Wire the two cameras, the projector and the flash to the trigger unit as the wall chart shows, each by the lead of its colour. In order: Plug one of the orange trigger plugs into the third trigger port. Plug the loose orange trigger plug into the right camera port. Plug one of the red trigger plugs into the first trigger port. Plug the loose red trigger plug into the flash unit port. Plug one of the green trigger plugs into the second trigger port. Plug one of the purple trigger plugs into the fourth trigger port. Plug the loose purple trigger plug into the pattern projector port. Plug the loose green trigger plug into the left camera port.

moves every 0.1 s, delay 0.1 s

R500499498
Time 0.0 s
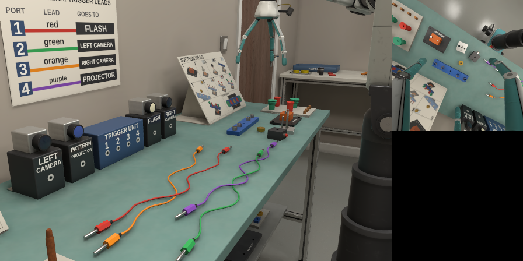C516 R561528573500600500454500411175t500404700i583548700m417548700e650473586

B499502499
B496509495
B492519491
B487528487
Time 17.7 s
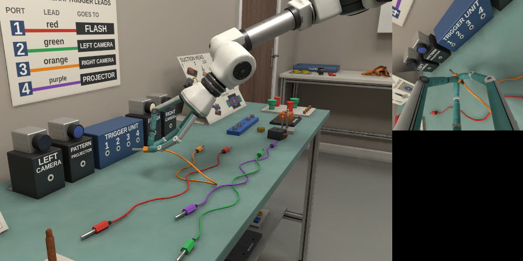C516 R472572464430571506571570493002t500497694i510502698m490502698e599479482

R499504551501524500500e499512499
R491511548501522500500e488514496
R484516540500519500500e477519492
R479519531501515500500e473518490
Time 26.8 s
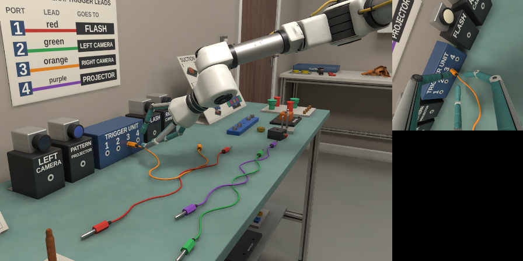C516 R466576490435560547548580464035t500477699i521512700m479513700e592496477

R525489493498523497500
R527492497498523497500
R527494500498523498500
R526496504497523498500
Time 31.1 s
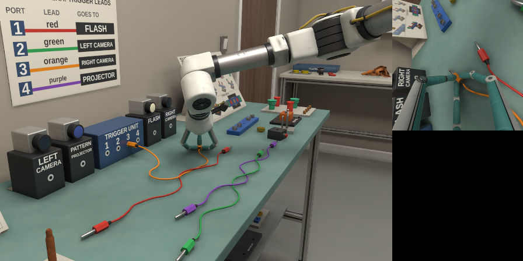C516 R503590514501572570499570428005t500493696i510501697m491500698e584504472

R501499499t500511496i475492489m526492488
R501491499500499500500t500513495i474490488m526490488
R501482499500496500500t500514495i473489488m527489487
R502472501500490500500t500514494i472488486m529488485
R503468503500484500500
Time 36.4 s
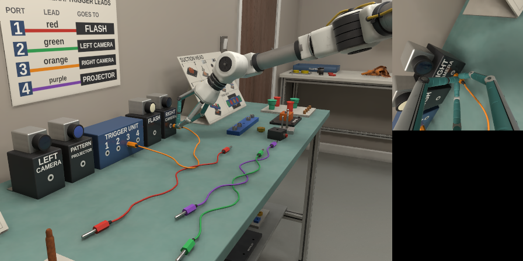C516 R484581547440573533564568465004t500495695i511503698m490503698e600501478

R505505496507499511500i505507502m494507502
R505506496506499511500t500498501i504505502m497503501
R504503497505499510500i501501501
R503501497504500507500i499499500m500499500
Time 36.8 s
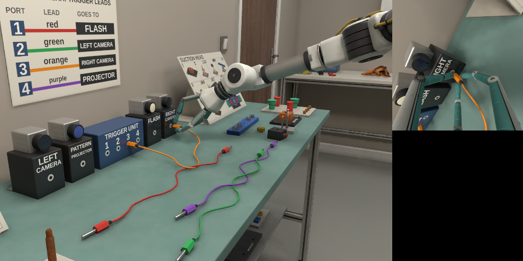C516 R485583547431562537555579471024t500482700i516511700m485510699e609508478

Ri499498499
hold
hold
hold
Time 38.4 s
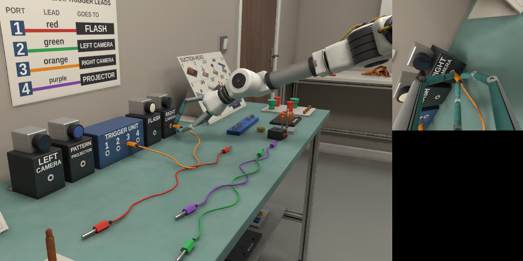C516 R485583547429559538552581473016t500486700i512507699m487507700e611509478

Rt500501500i496498500m504497500
R499498498t500502500i499499500m501499500
R496498499t500512496i487492495m514492494
R494498501t500523490i474485487m527485486
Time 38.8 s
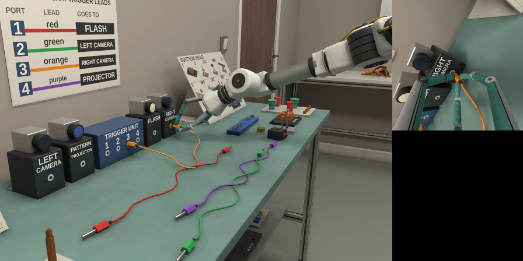C516 R485583547429559538552581472014t500487700i511507700m488507700e610510478

R492499501t500529486i464479479m537478479
R491499502t500526488i464478479
R489500503500500500500t500524490i465477479m536476479
R488500503t500523491i465476479
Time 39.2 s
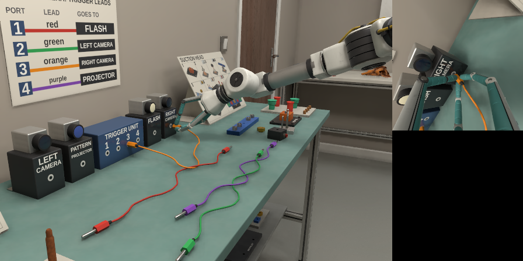C516 R483583548429559538552581472009t500493696i510508699m490509699e608511476

R487500504t500524490i466477481m535477480
R486501504
R489501503500500500500
hold
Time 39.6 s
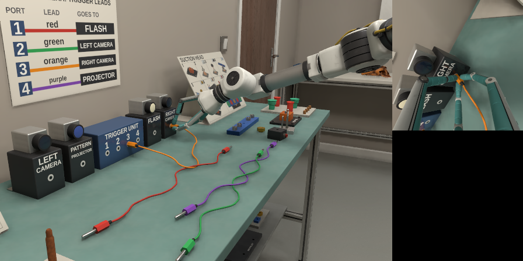C516 R481583549428559538552581472009t500493696i510508699m490509699e604513475

hold
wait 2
R497501498
R499501497
R502500496
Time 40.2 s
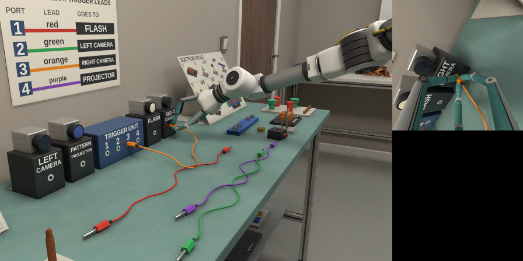C516 R481583549428558538552581472009t500493696i510508699m490509699e604513475

R504500495
R503500495
R503500495i465480481
hold
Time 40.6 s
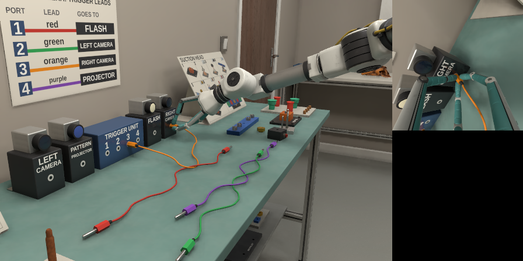C516 R481583549428558538551581473009t500492697i510507699m490507699e606512476

hold
Rt500526489m535480481
hold
R502500496t500513495i482490492m518489492
R501500497t500499500i500499500m500499500
R500499497i501500500m499500500
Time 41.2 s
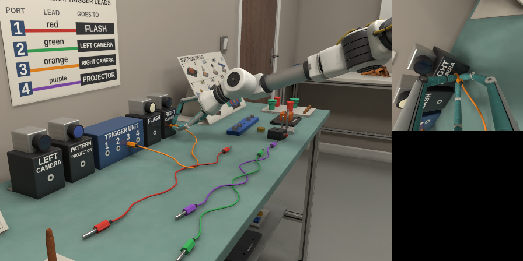C516 R481583549428558538551581473009t500492697i510507699m490507699e606512476

Rt500499500i501501500m499501500
R503497496i501502500m499502500
R511494492t500499500i502502500m498502500
R523486486500497499500t500491501i507504500m493504500
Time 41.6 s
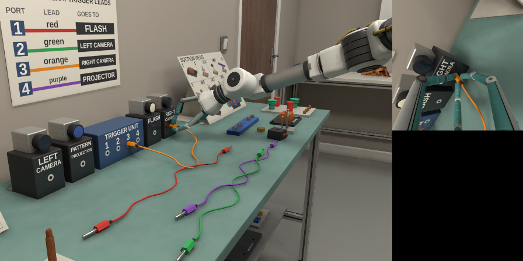C516 R482583548428559538552581472015t500488698i512508699m488508700e608511476

R535477480500494499500t500487501i508504500m492504500
R539471471500490499500t500491501
R534469459499486499500m497501500
R521474447499482498500i501500500
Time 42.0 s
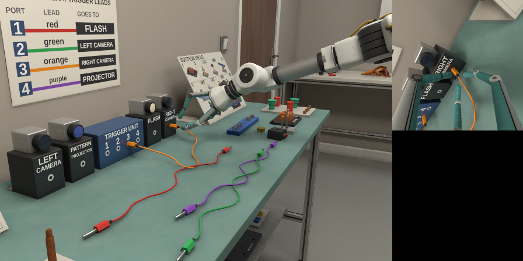C516 R492578543427559534554581475035t500476699i520512700m480512700e620506480

R506482439499479498500
R493490435499478497500
R485496434499478498500
R481498434499478498500e496508497
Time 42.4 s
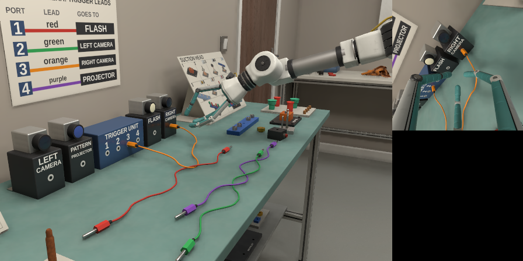C516 R495572521423562515561579489036t500476699i521512700m479512700e632505480

R481500434500478498500e490509498
R480500435500479497500
R480501435500479497500
R480501435500479497500
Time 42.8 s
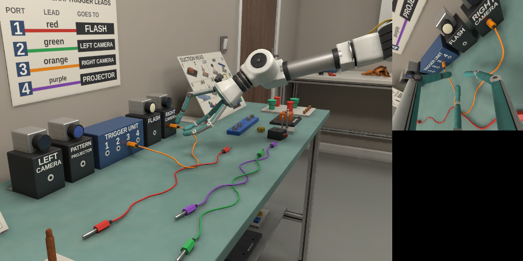C516 R489572498423564496564577504036t500476699i521512700m479512700e628507479

R480501436500479498500
R480501435500479498500
R480501435501479498500
R479501435501479497500
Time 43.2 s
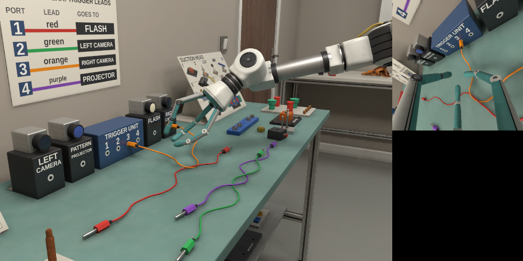C516 R483573475428566477563575520036t500476699i521512700m479512700e620510478

R479501435501478497500
R479501435501478497500
R479501435501479498500
R479500435502479498500
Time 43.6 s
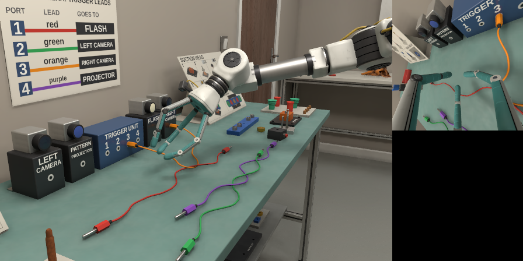C516 R476574452438569461558573537036t500476699i521512700m479512700e607512476

R479501435502479498500e456502489
R479501436502480498500
R480501438502481498500
R482500443501483499500
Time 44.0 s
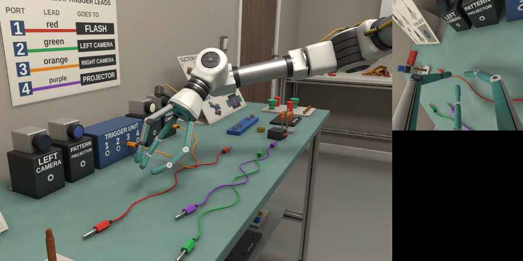C516 R471575433449570450550571549036t500476699i521512700m479512700e596512473

R484500450501487499500
R488501460501491499500
R491500470501494500500
R495500480
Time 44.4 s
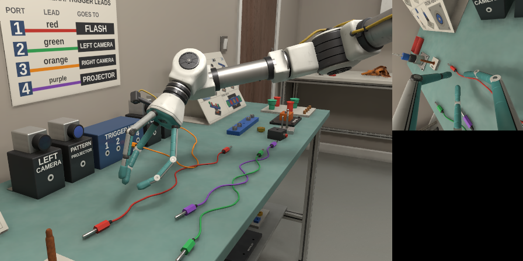C516 R466576415459572443542570558036t500476699i521512700m479512700e583513468

hold
hold
hold
R500499498
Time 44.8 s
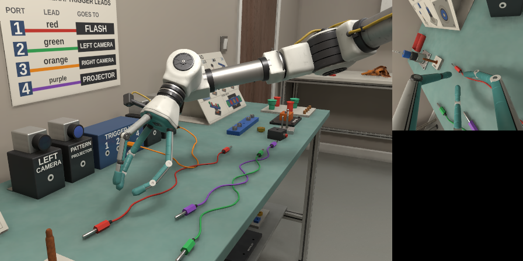C516 R465576410461572443540570560036t500476699i521512700m479512700e581513466

hold
hold
hold
R500500499
R500500500
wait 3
R496504494t500504501i496498500m504497500
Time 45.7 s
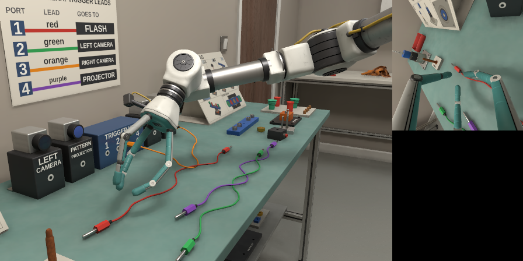C516 R465576411461572442540570560036t500476699i521512700m479512700e581513466

R492510488500501499500t500506498i491495497m509494497
R487518480500502499500t500501500i499499500m502499500
R483524476500503500500t500504499i495497499m505497499
R483527475t500513497i486492495m515492495
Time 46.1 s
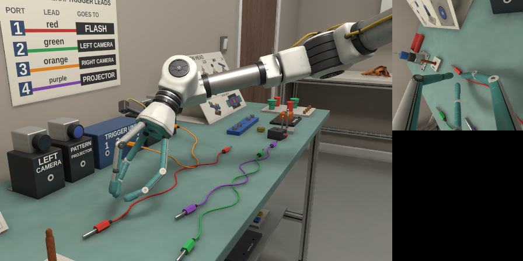C516 R461581406460572443542570559025t500480699i516509699m484509699e577516462

R485526479t500501500i498499500m502499500
R490521485501501500500t500494502i507504502m493504502
R493516489i510506504
hold
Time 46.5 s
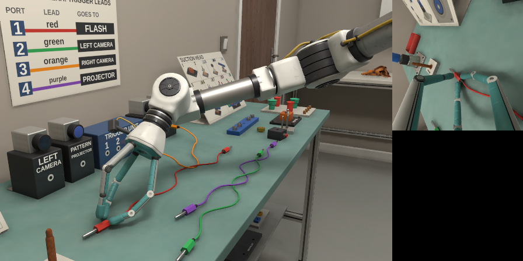C516 R457589400460572444542569558024t500481699i516509699m485509699e572520457

R499504496
hold
Ri502502501m499502501
Ri502503501
Rm498503501
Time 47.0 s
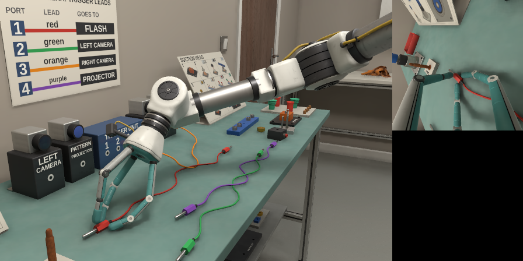C516 R456590399459572444542569558024t500480699i516508699m484508699e572521456

R500502499t500505500i496499501m503500501
Rm503499501
R500503499t500505500i495499500m504499500
Rt500501500i498501500m501501500
Rt500505498i492497497m508498497
